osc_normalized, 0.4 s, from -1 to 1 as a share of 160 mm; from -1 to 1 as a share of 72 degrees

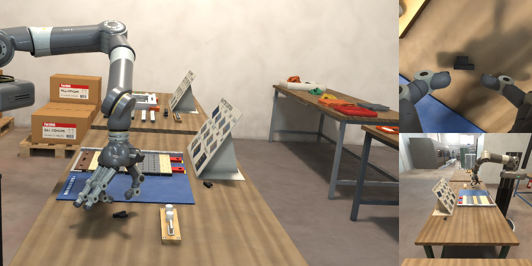R -12 -503 45, -10 -11 -99, -89 44 5, 43, tips 0 -34 158, 30 125 156, 0 32 160, -30 119 162. Base. Camera -1060 -1020 541, 94 26 -23, 29 -95 9

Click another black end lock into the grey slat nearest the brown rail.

[-0.001, -0.003, -0.204, 0.001, 0.000, -0.005, 0.44, 0.000, 0.000, 0.000, 0.000, 0.000, 0.000, 0.000, 0.000, 0.000, 0.000, 0.000, 0.000, 0.000, 0.000, 0.000]
